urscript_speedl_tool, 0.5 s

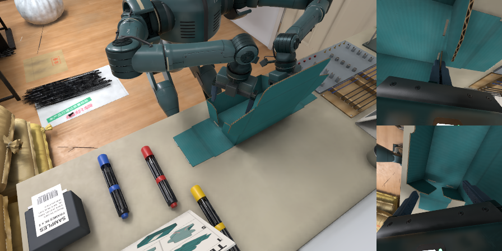R 133 548 508, -2 100 2, 88 3 -47, 110. L 353 618 594, 18 93 -31, 87 0 50, 3. Base. Camera 666, -1 80 61, 100 1 0

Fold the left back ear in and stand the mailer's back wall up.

speedl(in_tool([-0.035, -0.020, -0.001, 0.02, 0.03, 0.67]), a=5) # right
rq_move(0) # right
speedl(in_tool([0.000, 0.000, 0.000, 0.00, 0.00, 0.00]), a=5) # left
rq_move(248) # left
set_base([0.000, 0.000, 0.000])
